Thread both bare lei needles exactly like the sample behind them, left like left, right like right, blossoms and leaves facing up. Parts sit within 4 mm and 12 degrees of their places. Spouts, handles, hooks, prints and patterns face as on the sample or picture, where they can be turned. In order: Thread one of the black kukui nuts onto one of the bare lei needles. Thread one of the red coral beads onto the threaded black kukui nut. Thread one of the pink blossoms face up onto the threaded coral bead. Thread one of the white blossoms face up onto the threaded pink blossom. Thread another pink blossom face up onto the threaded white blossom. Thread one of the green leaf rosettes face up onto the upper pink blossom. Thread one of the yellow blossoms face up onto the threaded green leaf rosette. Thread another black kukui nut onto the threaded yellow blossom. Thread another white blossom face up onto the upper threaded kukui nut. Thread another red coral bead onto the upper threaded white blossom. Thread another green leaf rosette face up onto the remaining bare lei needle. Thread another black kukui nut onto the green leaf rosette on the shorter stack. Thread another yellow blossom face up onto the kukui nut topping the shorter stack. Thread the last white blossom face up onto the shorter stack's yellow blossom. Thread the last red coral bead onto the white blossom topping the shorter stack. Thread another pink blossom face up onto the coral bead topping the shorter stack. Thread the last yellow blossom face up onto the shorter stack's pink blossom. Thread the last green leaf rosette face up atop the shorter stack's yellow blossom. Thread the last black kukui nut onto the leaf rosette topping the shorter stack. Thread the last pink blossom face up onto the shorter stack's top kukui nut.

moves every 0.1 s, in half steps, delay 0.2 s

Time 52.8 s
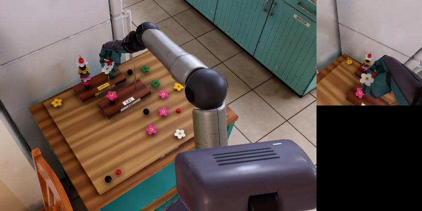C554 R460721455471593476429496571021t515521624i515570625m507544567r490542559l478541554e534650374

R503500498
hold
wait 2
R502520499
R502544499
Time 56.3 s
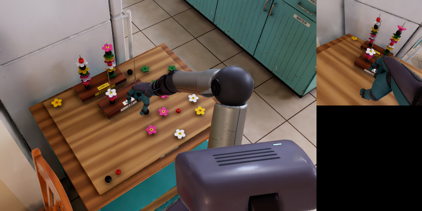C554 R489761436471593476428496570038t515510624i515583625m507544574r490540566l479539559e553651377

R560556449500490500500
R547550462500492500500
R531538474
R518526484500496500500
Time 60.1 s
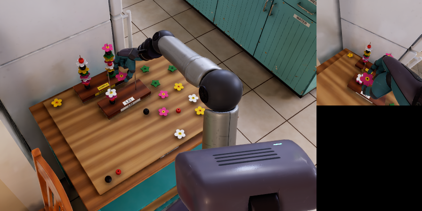C554 R470722452471593475429496570023t515520624i515571625m507544567r490541560l478541554e540648372

R459500506
R480508503
hold
hold
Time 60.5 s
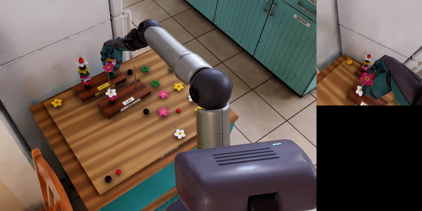C554 R461718455472593475429497570023t515520624i515571625m507544567r490541560l478541554e536650374

hold
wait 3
R503504498
R503508498
R502512499
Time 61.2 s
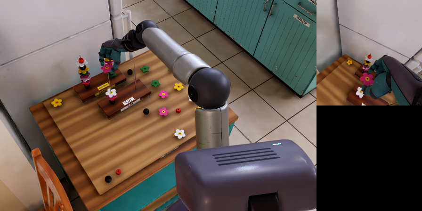C554 R460719455471593476429497570022t515520624i515571625m507544567r490541560l478541554e536650374

R502512499
R502510499
hold
hold
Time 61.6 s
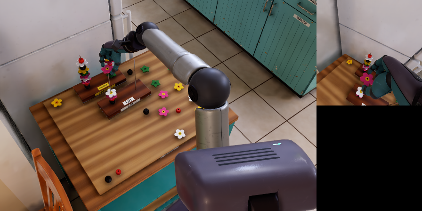C554 R460721455471593476429496570022t515520624i515571625m507544567r490541560l478541554e536650375

hold
hold
R501526497
R502554499
R502592499
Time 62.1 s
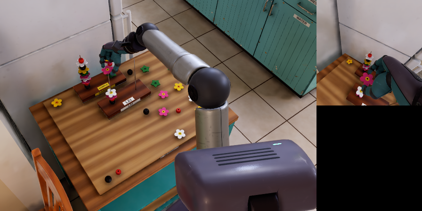C554 R460722455471593476429496570022t515520624i515571625m507544567r490541560l478541554e536651375

R502616499
R503624498
R503618498
R503594498
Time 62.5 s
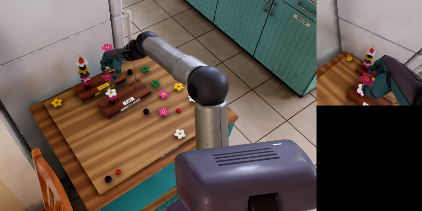C554 R460735455471593475429497570022t515520624i515571625m507544567r490541560l478541554e536654381

R501568497
R502542499t502505500r499501499
hold
R502506499
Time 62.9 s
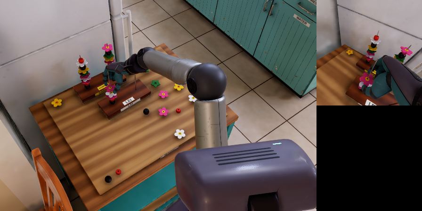C554 R460750455471593475429497570022t515520624i515571625m507544567r490541560l478541554e537659387

hold
Rt500506499i501494499
hold
Rt500504499i501496499
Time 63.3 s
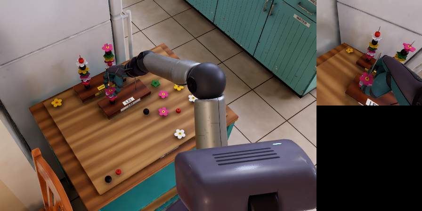C554 R460752455471593476429496570022t516520625i515571625m507544567r490542559l478541554e537659387

Rt500501500i500499500
R502496499t500499500i499501500
R503492501500502500500t500497500i499503500
R507486503500506500500t500495500i500505500
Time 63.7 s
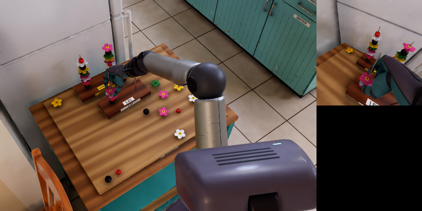C554 R460752455471593476429497570023t516520624i515572625m507544567r490542559l478541554e537659387

R515474502500512500500t500490500i500511500m500500503r500499503l500499502
R530464496500518500500m500500505r500499505l501498503
R558466476500524500500t500495500m500500506
R585480459500528500500i501502500r500499503l501499503
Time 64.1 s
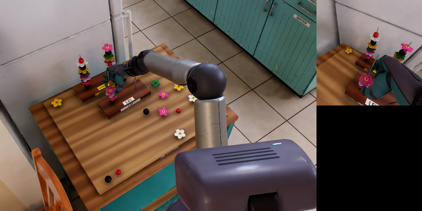C554 R461750456470593477432497573035t516512625i514581625m507544568r490541561l478540555e537657385

R612500464500526500500m500500502r500500502e547458443
R625518482500522500500m500500501r500500502
R629532512500516500500l500500501
R625538539500512500500
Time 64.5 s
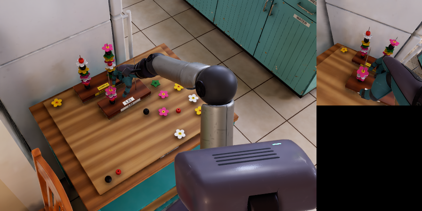C554 R474747451467593481443496582040t516509624i515584625m507544573r490540565l479539559e544650376

R604542570500510500500
R577542596
R547542614500504500500
R524540624
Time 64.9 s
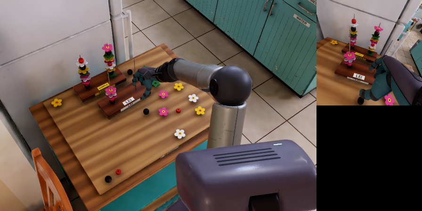C554 R492753458466593483448496586040t516509624i515584625m507544574r490541566l479539559e551653381

R507538627
R496538627502502499500
R491538627
R487538625
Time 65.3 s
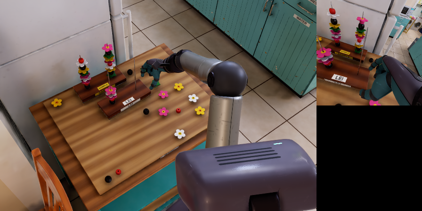C554 R496759477466592483449497586040t516509625i515584625m507544574r490541566l479539559e549665395

R489540617
R489542605
R493542584
R494540562
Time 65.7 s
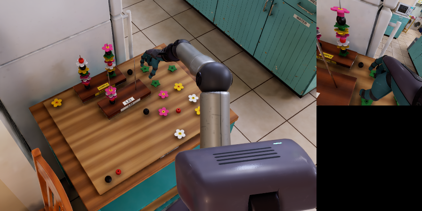C554 R494765497466593484450497586040t516509625i515584625m507544574r490541566l479539559e544681407

R496532540
R497524523
hold
R500506504
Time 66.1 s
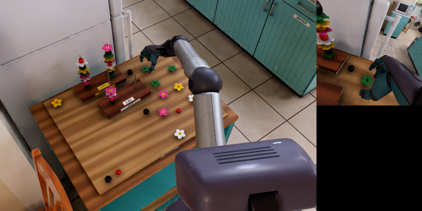C554 R493772507466593484450497586040t516509625i515584625m507544574r490541566l479539559e542693413

hold
hold
hold
hold
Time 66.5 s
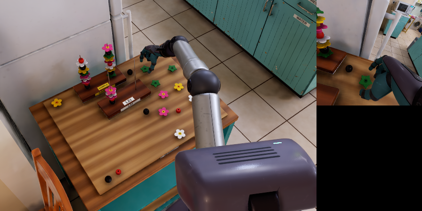C554 R493773508466593484450496587040t516509625i515584625m507544574r490541566l479539559e542694413

hold
R498498497
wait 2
R500510496t500504500i500494500
R500520496
R500526496t500504500i500495500
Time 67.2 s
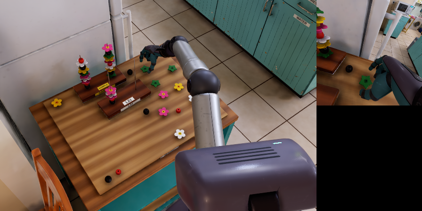C554 R493773508466593484450496587038t516510625i515583625m507544574r490541566l479539559e542694413

R500522496t500504500i500495500
Rt499503500
Rt500504500i500496500
Rt500504500i500496500
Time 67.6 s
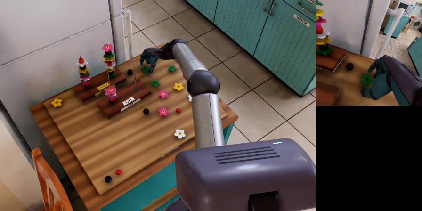C554 R493777508466593484450496587030t515515625i515575625m507544574r490541566l479539559e542696414

Rt500504500i500496500
Rt500504500i500496500
Rt500503500i500498500
R497490495t500507499i500494499m500500498r500500498l500501498
R492482491m500500497r500500497l501500497
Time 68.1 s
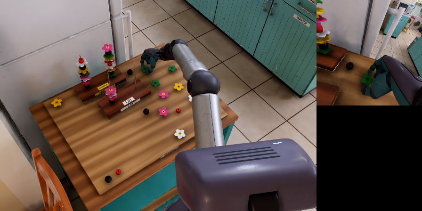C554 R493777508466593484450496587025t515518625i515572625m507544574r490541566l479539559e542696414

R483462484t500508499i501492499m500500497r500500497l501501497
R476444477m500500497r500500497l501501497
R466420467m500500497r500500497
R459400460500498500500m500500497r500500497l500500498
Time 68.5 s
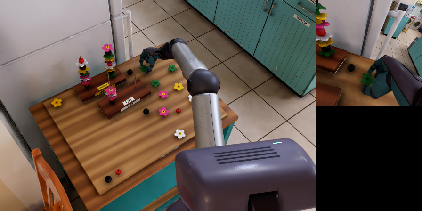C554 R491773506466593484450496587024t515519625i515572626m507544570r490541562l479540556e541692412

R452388452
R449382447m500500497r500501498l500501498e467420450
R449380447
R448378445
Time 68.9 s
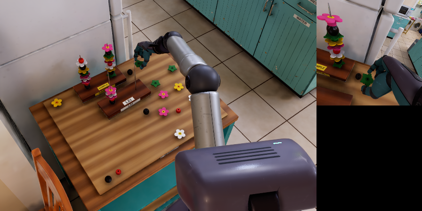C554 R484757500466593484449496586024t515519625i515572626m507544567r490541559l478540553e538679405

R449376447500498500500m500501499r500501499
R448376443
R450386430
R451398413
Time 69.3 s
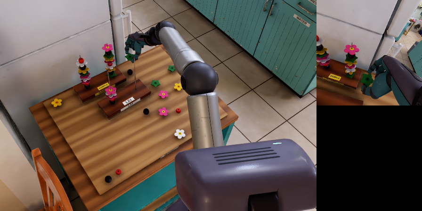C554 R476738492466593484449496586024t515519625i515572626m507545565r490542558l478541553e533668396

R453418393
R456436382498502501500
R458448378
R458452382
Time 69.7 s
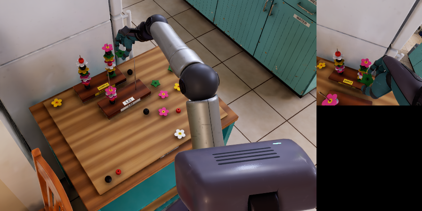C554 R468724477466593484449496586024t515519625i515572626m507545564r490542558l479541552e532656382

R464460395
R470472413
R479490435
R487504456499500498500
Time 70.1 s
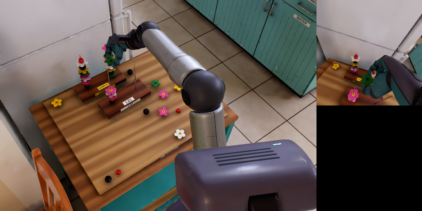C554 R462718460466593484450496586024t515519625i515572626m507545564r490542558l479541552e532648369

R493508474
hold
hold
hold
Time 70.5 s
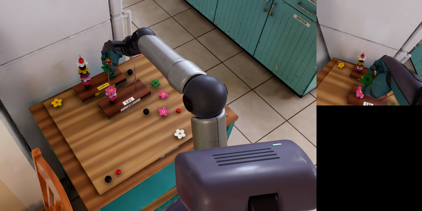C554 R460719455466593484450497586024t515519625i515572626m507545564r490542558l479541552e532646365

hold
hold
hold
R503498501
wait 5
R502500499
R502504499
R502508499
R502512499
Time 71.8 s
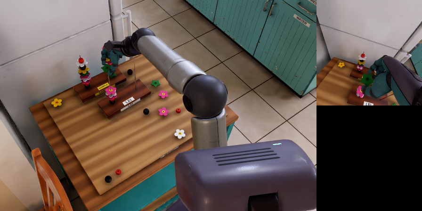C554 R460719455466593484450497586024t515519625i515572626m507545564r490542558l479541552e532646366

R502514499
hold
hold
hold
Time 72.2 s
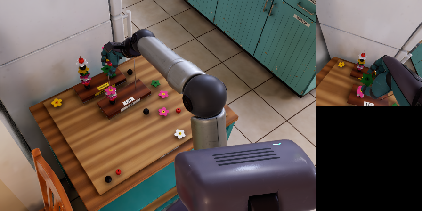C554 R460721455466593484450497586024t515519625i515572626m507545564r490542558l479541552e532647366

hold
R503522498
R502548499
R502582499t501508499
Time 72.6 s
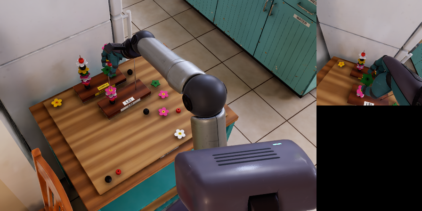C554 R460722455466593484450497586024t515519625i515572626m507545564r490542558l479541552e532647366

R502602499
R502608499
R503602498
R503580498
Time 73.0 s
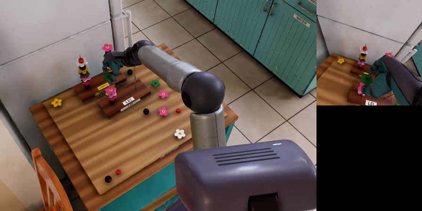C554 R460736455466593483450497586024t515519625i515572626m507545564r490542558l479541552e532650372

R503560498
R501534497
hold
hold
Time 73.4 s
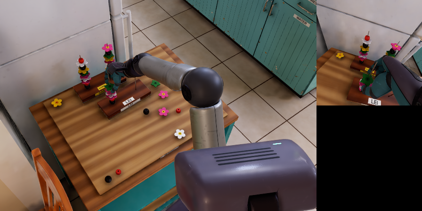C554 R460747455466593484450497586024t515519625i515572626m507545564r490542558l479541552e533653378

R502500499
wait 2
Rt500504499i500496499
R502496499t499500500i500500501
R503492501t500498500i500502500
R504486500t500496500i500504500
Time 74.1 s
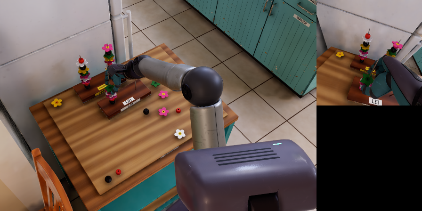C554 R460748455466593484450497586025t515519625i515572626m507545564r490542558l479541552e533653378

R506472501t500490500i500511499m500499502r500500502l500500502e493492485
R505452504501498502500t500493500i500509500m500499505l500499504e491488477
R491424505m500499507e486484469
R474404507i500501500m500500506r500500502l500500503
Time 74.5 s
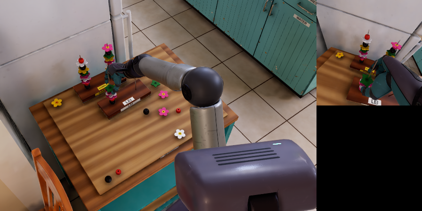C554 R460745455466593484450497586036t515512625i515580626m507544566r490542559l478541554e532652376

R433414499500498500500m499500504r500497504l500500502
R400446486t500501500
R382494476500496500500t500501500m500500502r500499503l500500501
R382534469m500500501r500500502l501500501
